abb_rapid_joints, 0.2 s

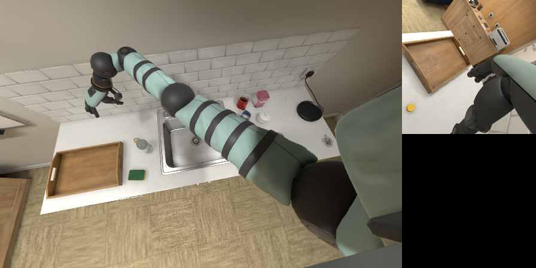R joints 54 68 30 -67 -55 -9, 547 -467 391, 7 -19 -98, 94 34 0, 96, tips 15 -12 123, 26 105 124, 5 106 125, -16 106 122, -40 102 103. Torso joints 573. Base. Camera 190 -55 923, -7 -36 -93, -98 18 0
MoveAbsJ [54.4,67.6,29.5,-67.4,-54.7,-8.8], vmax, fine, tool0;
g_MoveTo 96.0;
Set_thumb [15.0,-12.0,123.1];
Set_index [25.9,105.4,124.4];
Set_middle [5.0,106.3,125.3];
Set_ring [-16.1,106.2,121.7];
Set_little [-39.7,102.0,103.2];
Set_torso [572.5];
Set_base [0.0,0.0,0.0];

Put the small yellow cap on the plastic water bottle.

MoveAbsJ [54.4,67.7,29.5,-67.5,-54.7,-8.7], vmax, fine, tool0;
Set_torso [570.0];
